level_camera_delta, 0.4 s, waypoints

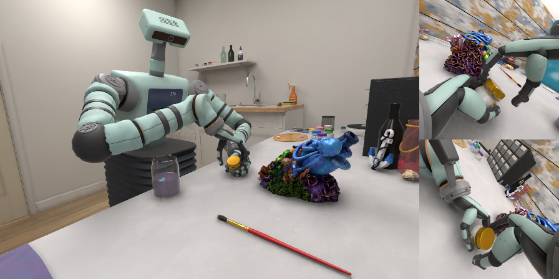R 64 203 642, 0 100 -1, 100 0 9, 54, tips 12 6 104, 17 73 106, 4 73 105. L 64 235 642, -57 35 -74, -79 0 61, 17, tips 14 -24 102, 15 -56 104, 4 -52 104. Camera 254, -1 20 98, 100 4 0

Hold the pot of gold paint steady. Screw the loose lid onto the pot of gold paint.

R500501501500500500499t500500500i502499501m500500500 L500500499500500500485t503474490i501521493m500506497
